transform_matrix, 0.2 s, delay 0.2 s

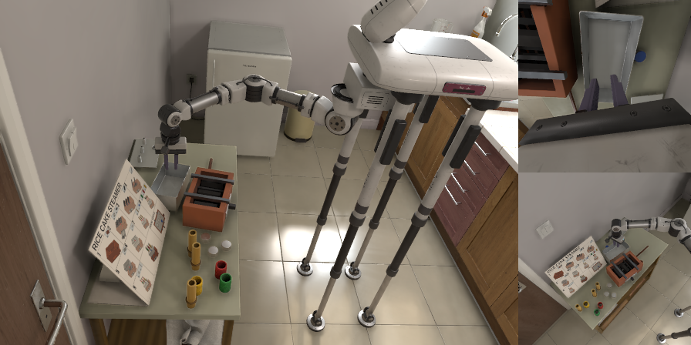R 863 41 139, 0 0 -100, 99 11 0, 22. Base. Camera 712 1255 1113, -12 -77 -62, -99 6 12
matrix: -0.110 0.994 -0.005 0.863 0.994 0.110 0.002 0.041 0.003 -0.004 -1.000 0.139; gripper: 0.022
base: 0.000 0.000 0.000

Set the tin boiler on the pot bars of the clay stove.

matrix: 0.175 0.985 0.001 0.919 0.985 -0.175 0.001 0.032 0.001 0.001 -1.000 0.105
